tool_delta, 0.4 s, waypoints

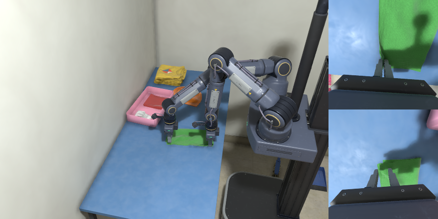R -3 1123 1216, -1 100 0, 15 0 99, 28. L 222 1145 1188, 4 100 3, 15 -4 99, 5. Base. Camera 1159, -2 60 80, 100 3 0

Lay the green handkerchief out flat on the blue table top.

R502505522498499500499 L500500503500500500502
